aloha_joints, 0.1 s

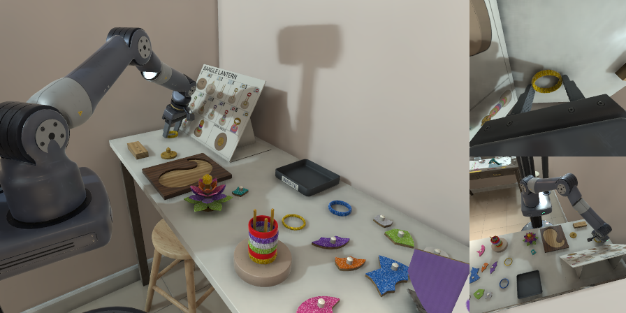R joints -40 75 40 27 64 89, 501 487 818, -21 35 -91, -87 -50 1, 58. Torso joints 512. Base. Camera 127 -690 1286, 45 78 -44, 86 -50 0
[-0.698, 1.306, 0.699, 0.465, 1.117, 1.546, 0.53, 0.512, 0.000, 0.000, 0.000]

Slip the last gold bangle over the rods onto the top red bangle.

[-0.679, 1.228, 0.786, 0.466, 1.114, 1.524, 0.47, 0.512, 0.000, 0.000, 0.000]
